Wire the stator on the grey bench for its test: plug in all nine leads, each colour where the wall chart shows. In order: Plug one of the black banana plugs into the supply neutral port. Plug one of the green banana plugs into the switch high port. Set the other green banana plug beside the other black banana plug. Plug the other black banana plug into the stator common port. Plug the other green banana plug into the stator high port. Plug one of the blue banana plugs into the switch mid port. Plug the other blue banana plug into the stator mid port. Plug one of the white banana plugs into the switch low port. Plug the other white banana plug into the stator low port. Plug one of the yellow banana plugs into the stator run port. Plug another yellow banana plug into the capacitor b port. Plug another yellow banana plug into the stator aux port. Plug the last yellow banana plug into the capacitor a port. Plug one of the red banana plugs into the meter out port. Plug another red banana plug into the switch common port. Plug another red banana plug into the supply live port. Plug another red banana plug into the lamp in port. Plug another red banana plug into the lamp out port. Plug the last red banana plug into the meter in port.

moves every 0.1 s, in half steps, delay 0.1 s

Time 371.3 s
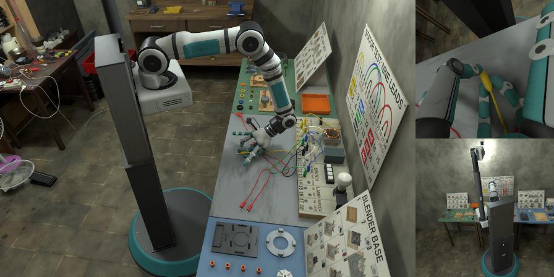C541 R519747507423563486562578510021t500481646i607465635m511513644r488513645l399467639e524615516

Rm500504502r501503501
Rm501505502r501504501
Rr501504501
Rm501506502
Rt500501501i506498494m500503502r501502502l489496490
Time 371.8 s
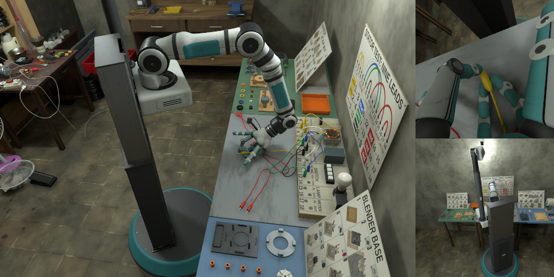C541 R519747507423562486561579510021t500481646i607465635m511513645r488514645l399467639e524616516

Rt500503501m498500502r502500502
hold
Rm499501501l495498496
Rt500503497i500500501m498500498r503499498l499500500
Rt500510494i497501503m494495495r506494495l502501502
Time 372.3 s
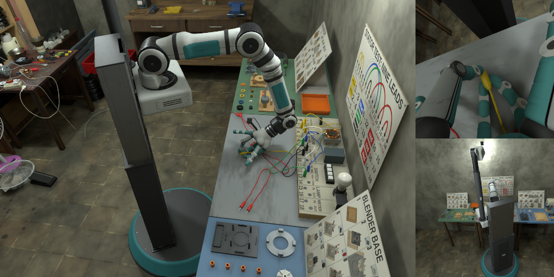C541 R519748507423562486561579510017t500483646i612464629m511512646r489513647l387463629e524616516

Rt500515490i494502505m491491492r510490491l506502505
Rt500515491i494502505m491490492r510489491l506502505
Ri494502505m491490492r509490492l506502505
Ri494502505l506502505
Ri494502504l506502505
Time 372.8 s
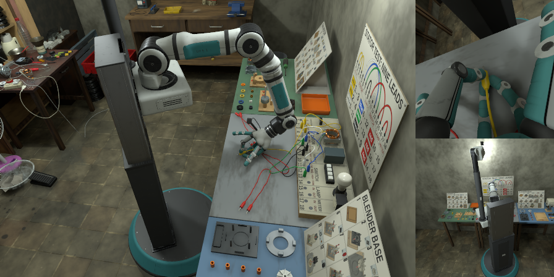C541 R518748507422561486561579510008t500489643i606466635m509510643r491510644l394466635e524617516

Ri494502504l506502504
Ri494502504l506502504
R500498497i493502504l507502504
Ri493502504l507502504
Ri493502504l507502504
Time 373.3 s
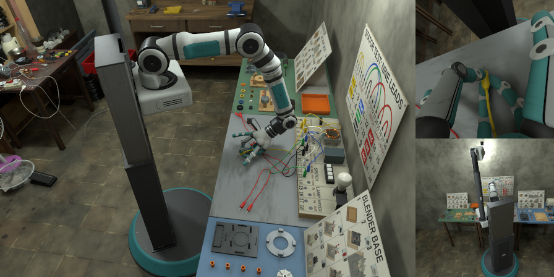C541 R519748507422561486561579510008t500489643i596469641m508510643r491510644l403469641e524617516

Ri494502503l506502503
hold
Rt500514491m490488491r510489492l503501501
R500484503t500516489m489487489r511487490
R505464506
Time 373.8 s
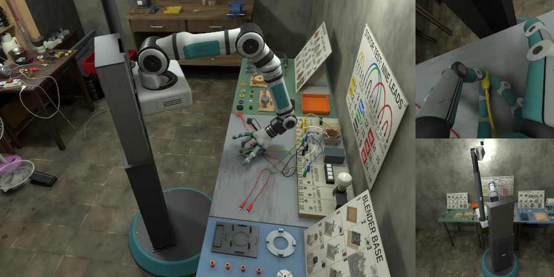C541 R519748507422561486561579510008t500490643i589471645m508510643r491510644l410471645e524617516

R509444507m489486489
R513432510502500497500
R513422513508498486500
R513418513514494475500
R519410515517490468500
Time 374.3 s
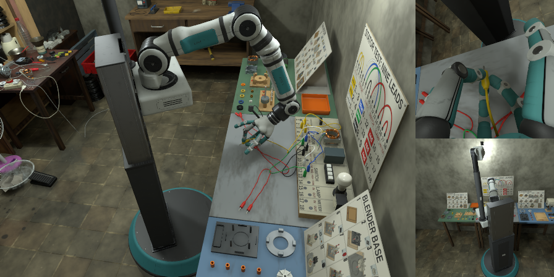C541 R522731510428568487566574514008t500489643i589471645m509509643r492509644l411471645e521601517

R525406520520488465500
R533402523521486460500
R544400529522486456500
R554398535521484453500
R565402538519482449500
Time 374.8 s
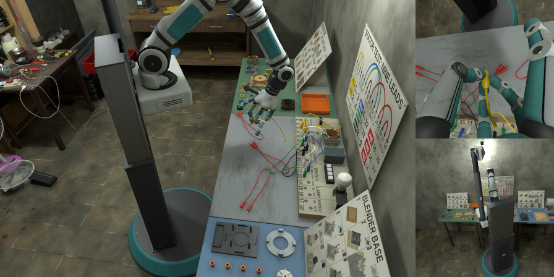C541 R533705517460591495585539535008t500489643i589471645m509509643r492509644l411471645e502567518

R574408542518480448500t500517488m489487490r511487489
R577412545516480449500
R575416543514480450500
R571422540510480452500
R565430538505484458500
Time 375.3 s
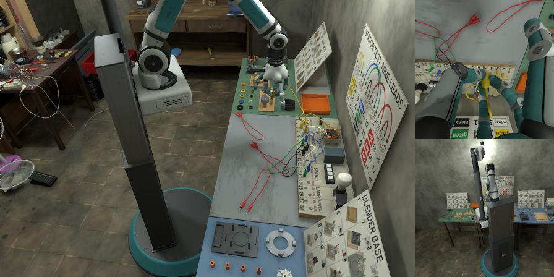C541 R555681529507600506584491554008t500489643i589471645m509509643r492509644l411471645e479549520

R561442532503490470500
R567450532504494482500
R587454538503498492500
R606464539504500498500
R616484540
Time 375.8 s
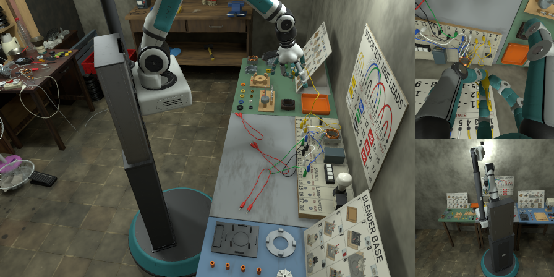C541 R577666539526596510576474559008t500489643i589471645m509509643r492509644l411471645e476547522

R619506536503500500500
R615528534
R603550530
R583578529
R555600527
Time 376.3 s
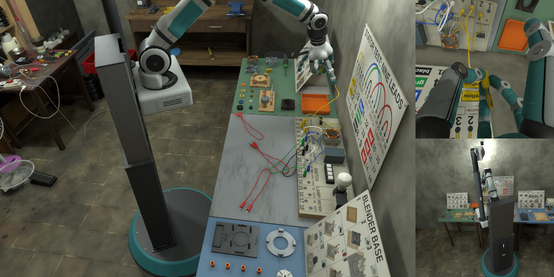C541 R608674549525596511577474559008t500489643i589471645m509509643r492509644l411471645e499565527

R522616524
R495624519
R476626517
R461620515
R443606511
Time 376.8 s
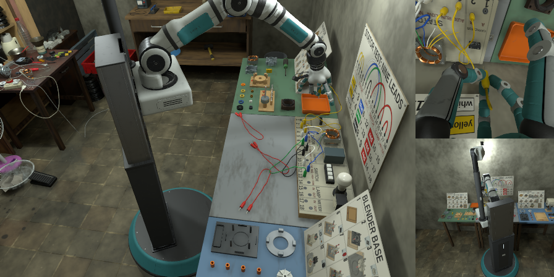C541 R610706556525596511577473559008t500489643i589471645m509509643r492509644l411471645e513585532

R437592509
R447580509
R461572508
R475560506
R488542503
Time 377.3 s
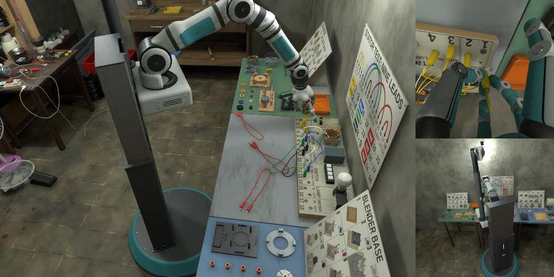C541 R597730559525596511576473559008t500489643i589471645m509509643r492509644l411471645e515592536

R494518501
hold
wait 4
R500498497
hold
hold
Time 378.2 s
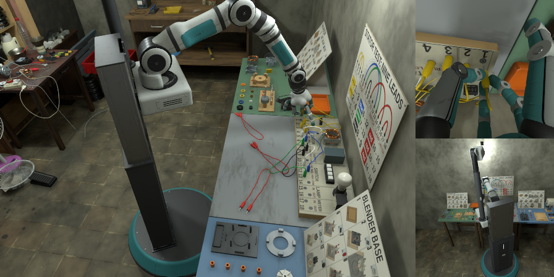C541 R597734559526596511576473559008t500489643i589471645m509509643r492509644l411471645e517596537

R498504499498500503500
R497510500495500506500t500521484m486484486r513484486
R497512500t500522483m486483485r514483485
R498510499
R497506498
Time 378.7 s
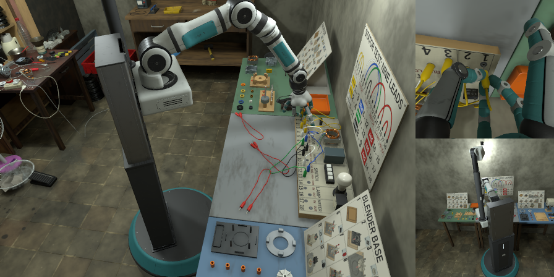C541 R596737559523597509577477559007t500490643i589471645m509509643r492509643l411471645e517598537

R497506498
R498508499
R500510497
R500506497
hold
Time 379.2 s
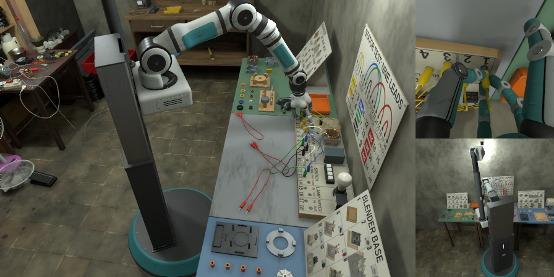C541 R596739559523597509577477559007t500490642i589471645m509509643r492509643l411471645e518600537

hold
R498506499
R498510499
R498514496
R498514496
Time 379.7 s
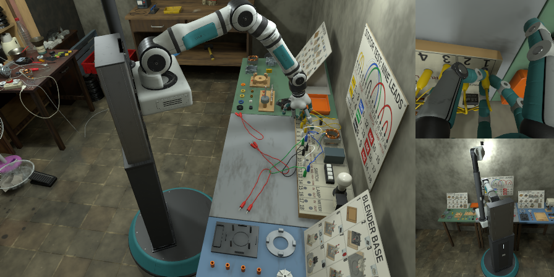C541 R596740559523597509577477559007t500490642i589471645m509509643r492509643l411471645e518601538

R492516497
R492518497
R496520495
R499520494
R496518495
